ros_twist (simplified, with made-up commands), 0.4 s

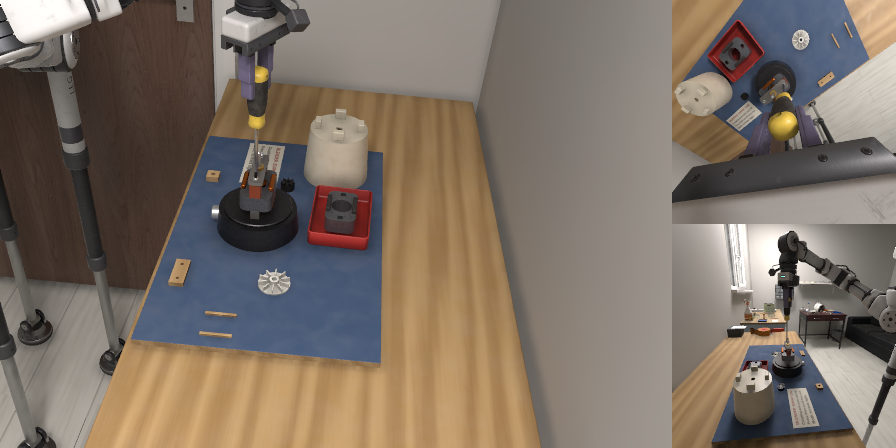R 665 -18 316, -1 0 -100, -14 -99 0, 32. Base. Camera 1122 -901 827, -26 75 -61, 92 38 8

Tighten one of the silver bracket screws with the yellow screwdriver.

twist: {linear: {x: 0.000, y: 0.003, z: 0.000}, angular: {x: 0.01, y: 0.00, z: -2.17}}
gripper: {position: 0.022}
cmd_vel: {linear: {x: 0.000, y: 0.000}, angular: {z: 0.000}}
